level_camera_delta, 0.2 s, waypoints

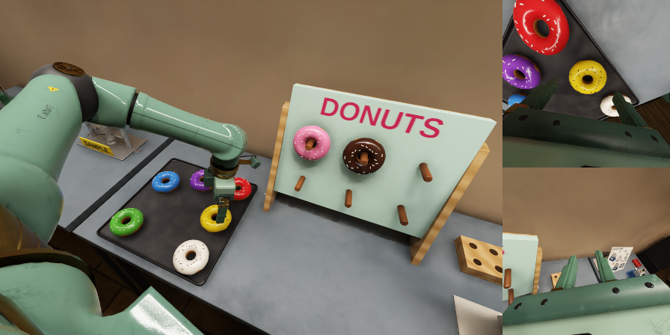R 444 130 237, 83 35 43, 54 -68 -50, 34. L -92 524 408, -20 98 -4, 20 1 -98, 104. Base. Head 35 44. Camera 613, 0 69 72, 100 0 0

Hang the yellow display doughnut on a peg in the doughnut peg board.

R500500500 L500514498500500500500 E499500
